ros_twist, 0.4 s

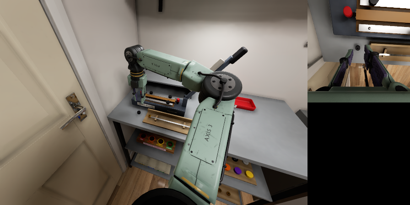R 722 210 107, 0 0 -100, -7 -100 0, 31. Base. Head 13 40. Camera 239 18 507, 75 17 -64, 22 -98 0

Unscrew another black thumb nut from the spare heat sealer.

twist: {linear: {x: 0.116, y: -0.039, z: 0.026}, angular: {x: 0.00, y: 0.01, z: -2.03}}
gripper: {position: 0.031}
cmd_vel: {linear: {x: 0.000, y: 0.000}, angular: {z: 0.000}}
head: {pan: 0.00, tilt: 0.00}
